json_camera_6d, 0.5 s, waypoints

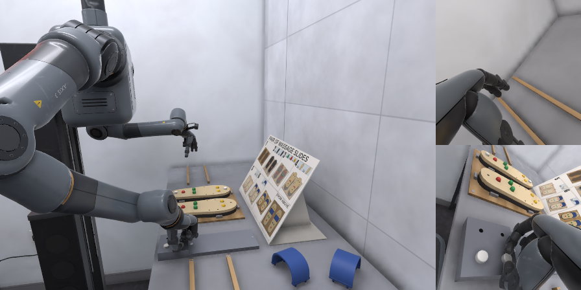R -105 301 717, 5 96 26, 38 -26 89, 2, tips 16 32 107, 25 57 109, 6 44 69, -13 40 62. L -143 37 1260, 2 97 23, -22 23 -95, 96, tips 16 13 122, 29 -106 123, 6 -107 125, -13 -40 67. Base. Camera 479, -3 -97 -23
{"right": {"position": [-0.105, 0.301, 0.717], "rotation": [-0.922, -0.058, 0.383, 0.385, -0.259, 0.886], "gripper": 0.002, "thumb": [0.016, 0.032, 0.107], "index": [0.025, 0.057, 0.109], "middle": [0.006, 0.044, 0.069], "ring": [-0.013, 0.040, 0.062]}, "left": {"position": [-0.143, 0.037, 1.260], "rotation": [0.976, 0.030, -0.214, -0.215, 0.227, -0.950], "gripper": 0.096, "thumb": [0.016, 0.013, 0.122], "index": [0.029, -0.106, 0.123], "middle": [0.006, -0.107, 0.125], "ring": [-0.013, -0.040, 0.067]}, "base": [0.000, 0.000, 0.000]}

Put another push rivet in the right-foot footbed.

{"right": {"position": [-0.099, 0.262, 0.717], "rotation": [-0.928, -0.055, 0.367, 0.369, -0.260, 0.892], "gripper": 0.000, "thumb": [0.018, 0.041, 0.103], "index": [0.024, 0.048, 0.103], "middle": [0.006, 0.044, 0.065], "ring": [-0.013, 0.041, 0.057]}, "left": {"position": [-0.143, 0.037, 1.260], "rotation": [0.976, 0.031, -0.214, -0.215, 0.227, -0.950], "gripper": 0.096, "thumb": [0.016, 0.013, 0.122], "index": [0.030, -0.107, 0.123], "middle": [0.006, -0.107, 0.124], "ring": [-0.013, -0.040, 0.067]}, "base": [0.000, 0.000, 0.000]}
